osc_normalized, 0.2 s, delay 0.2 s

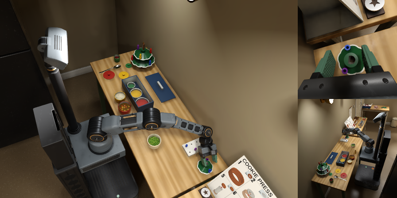R 597 -388 88, -8 -71 -70, -99 11 0, 60. Base. Camera -37 -701 1397, 31 53 -79, 90 -43 6

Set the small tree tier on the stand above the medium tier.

[-0.007, 0.001, -0.070, 0.000, 0.000, 0.000, -0.28, 0.000, 0.000, 0.000]
